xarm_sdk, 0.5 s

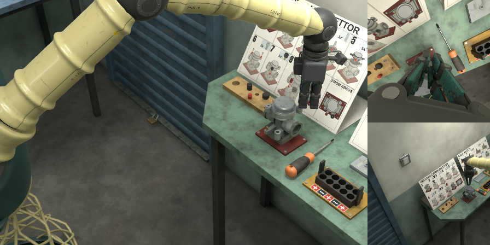R 918 -291 141, -1 0 -100, -53 -85 0, 8. Camera 175 -1190 1051, 29 70 -65, 90 -42 -5
arm.set_servo_cartesian([917.6, -291.0, 141.2, 179.8, 0.4, -32.2])
arm.set_gripper_position(59)

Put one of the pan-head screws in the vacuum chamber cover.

arm.set_servo_cartesian([917.2, -290.4, 143.8, 179.8, 0.3, -32.2])
arm.set_gripper_position(0)
